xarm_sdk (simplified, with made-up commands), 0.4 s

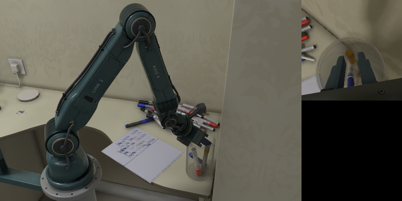R 277 -355 142, 47 -47 -75, -62 -78 10, 24. Camera -571 -440 880, 79 25 -56, 28 -96 -3
arm.set_servo_cartesian([276.7, -355.5, 142.2, 172.1, -41.2, -33.3])
arm.set_gripper_position(186)

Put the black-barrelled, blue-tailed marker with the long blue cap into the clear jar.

arm.set_servo_cartesian([274.4, -352.2, 150.9, 172.1, -41.1, -33.2])
arm.set_gripper_position(187)
